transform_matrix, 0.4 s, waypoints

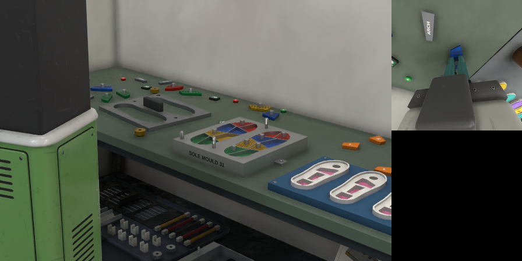R 646 418 24, 0 0 -100, -95 -33 1, 10. Base. Camera -858 -569 531, 89 33 -33, 35 -94 1
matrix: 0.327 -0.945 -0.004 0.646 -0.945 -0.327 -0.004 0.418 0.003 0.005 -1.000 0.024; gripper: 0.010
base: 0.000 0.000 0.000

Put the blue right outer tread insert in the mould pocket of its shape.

matrix: 0.351 -0.936 0.001 0.649 -0.936 -0.351 0.000 0.394 0.000 -0.001 -1.000 0.074; gripper: 0.000
